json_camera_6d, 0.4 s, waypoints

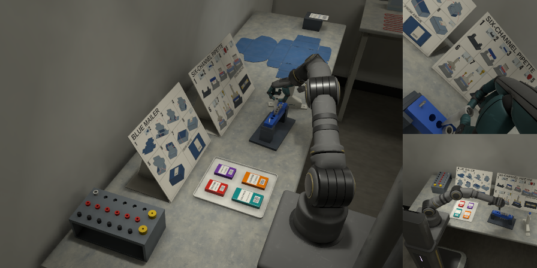R 294 -130 1470, -5 77 64, -86 -35 36, 4, tips 15 27 90, 15 49 92, 5 38 53. Base. Camera 991, 2 -78 -63
{"arm": {"position": [0.294, -0.130, 1.470], "rotation": [-0.506, 0.536, -0.676, -0.862, -0.355, 0.363], "gripper": 0.004, "thumb": [0.015, 0.027, 0.090], "index": [0.015, 0.049, 0.092], "middle": [0.005, 0.038, 0.053]}, "base": [0.000, 0.000, 0.000]}

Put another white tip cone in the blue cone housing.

{"arm": {"position": [0.293, -0.099, 1.495], "rotation": [-0.505, 0.518, -0.690, -0.862, -0.347, 0.370], "gripper": 0.000, "thumb": [0.015, 0.033, 0.088], "index": [0.016, 0.043, 0.088], "middle": [0.006, 0.038, 0.053]}, "base": [0.000, 0.000, 0.000]}
